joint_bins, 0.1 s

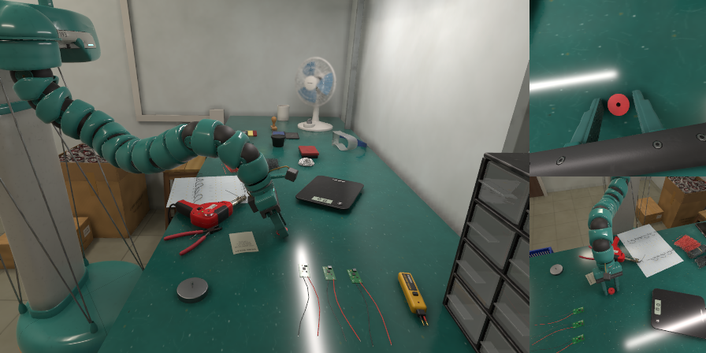R joints -11 20 25 13 -144 31 -23, 803 -377 16, 43 3 -90, 7 -100 0, 42. Torso joints 518. Camera 761 -1099 446, -1 93 -37, 100 1 1

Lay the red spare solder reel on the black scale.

128 128 128 128 127 128 127 5 128
